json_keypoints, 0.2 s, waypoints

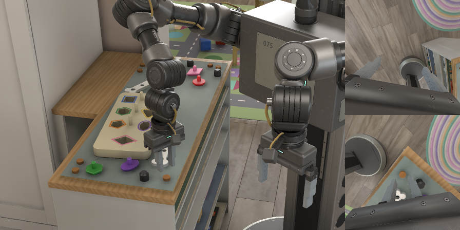R 488 -128 63, -1 0 -100, 100 -8 -1, 31. L 540 331 258, 0 0 -100, 0 -100 0, 110. Base. Camera 1349 921 1024, -56 -66 -51, -75 66 -4
{"right": {"points": [488.4, -128.3, 182.6, 462.5, -126.2, 62.7, 513.1, -130.5, 62.5]}, "left": {"points": [540.2, 330.6, 378.4, 540.2, 265.5, 258.5, 540.2, 395.5, 258.4]}, "base": [0.0, 0.0, 0.000]}

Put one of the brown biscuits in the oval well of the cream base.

{"right": {"points": [488.8, -128.2, 178.6, 463.3, -125.7, 58.6, 513.8, -130.9, 58.5]}, "left": {"points": [540.3, 330.7, 378.3, 540.3, 265.6, 258.4, 540.2, 395.6, 258.3]}}
